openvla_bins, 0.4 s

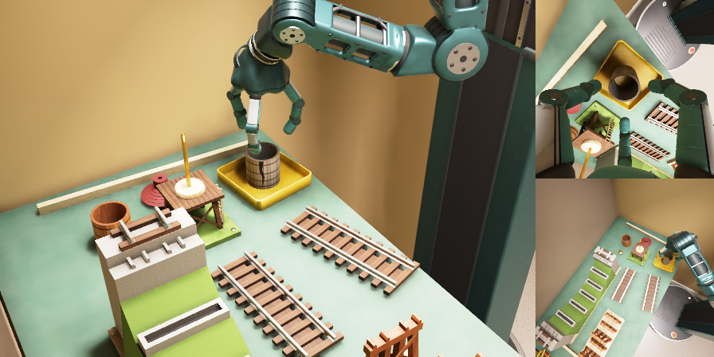R -10 -83 1147, 2 80 60, 73 40 -55, 77, tips 0 -47 152, 41 24 152, -40 23 152. Base. Camera 726, -2 -80 -60

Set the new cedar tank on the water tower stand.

118 75 82 128 114 118 135 128 128 128 128 128 128 128 128 128 128 128 128
